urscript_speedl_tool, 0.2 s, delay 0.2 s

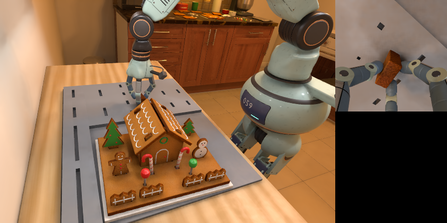R -66 389 673, 0 100 0, -87 0 -50, 27, tips 0 -22 147, 18 11 147, -18 11 147. Base. Camera 447, 5 55 83, 100 -10 0

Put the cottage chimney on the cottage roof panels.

speedl(in_tool([0.000, 0.000, 0.000, 0.00, 0.00, 0.00]), a=5)
rq_move(239)
set_thumb([0.000, 0.008, 0.001])
set_index([0.000, -0.008, 0.001])
set_middle([0.000, 0.000, 0.000])
set_base([0.000, 0.000, 0.00])
